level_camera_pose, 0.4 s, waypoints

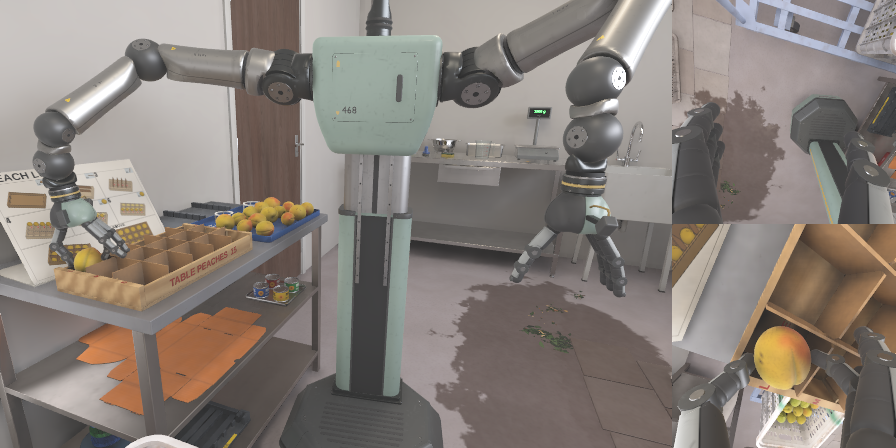R -600 346 888, 15 99 4, 96 -16 22, 55, tips 0 -38 145, 23 79 145, 0 34 146, -23 84 143. L 392 258 605, 0 100 0, -98 0 18, 126, tips 0 76 145, 23 -74 147, 0 -74 147, -23 -74 147. Base. Camera 421, 1 27 96, 100 -2 0
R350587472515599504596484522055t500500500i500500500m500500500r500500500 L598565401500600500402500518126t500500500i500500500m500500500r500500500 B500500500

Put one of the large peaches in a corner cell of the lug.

R350589472515599504596485522040t500513498i500501500m500481496r500504497
